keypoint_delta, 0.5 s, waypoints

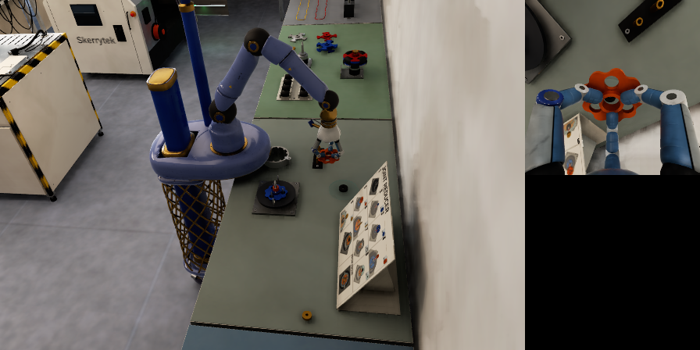R 161 1115 1405, 1 100 0, 97 -1 23, 27, tips 0 -24 132, 18 10 131, -18 10 131. Base. Camera 1249, -6 65 76, 100 9 0

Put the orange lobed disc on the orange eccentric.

R315504429512500515484501484t500508495i488494493m511494493
